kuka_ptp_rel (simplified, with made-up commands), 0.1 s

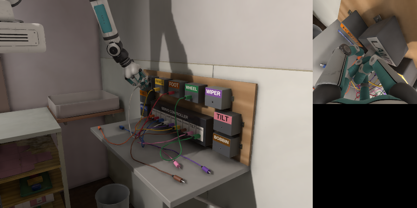R joints -27 52 104 63 -18 52, 656 226 223, 58 -2 -81, -2 -100 1, 19, tips 0 -17 143, -20 6 98, 12 16 149, -10 12 148, 10 3 129. Torso joints 970. Base. Camera 85 -833 415, 51 83 -24, 85 -53 -2

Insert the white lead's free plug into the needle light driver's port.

PTP_REL {A1 -0.01, A2 0.04, A3 -0.05, A4 0.09, A5 0.01, A6 -0.09}
GRIP(5.9)
SET_thumb({thumb_x 0.0, thumb_y 1.4, thumb_z -0.8})
SET_middle({middle_x -0.8, middle_y -2.1, middle_z -1.6})
SET_ring({ring_x 2.3, ring_y -2.1, ring_z -1.4})
SET_little({little_x -1.7, little_y 0.3, little_z 1.3})
